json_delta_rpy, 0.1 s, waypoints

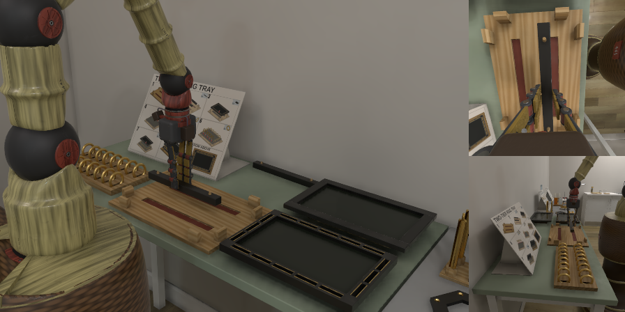R 448 116 83, 1 0 -100, -100 -6 -1, 23. Base. Camera -325 -807 635, 68 63 -37, 69 -73 2

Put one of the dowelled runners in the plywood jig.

{"arm": {"position": {"x": -4.2, "y": 1.2, "z": -9.6}, "rotation": {"roll": 0.1, "pitch": 0.1, "yaw": 0.2}, "grip": 0.08}, "base": {"forward": 0.0, "left": 0.2, "turn_left": 0.0}}
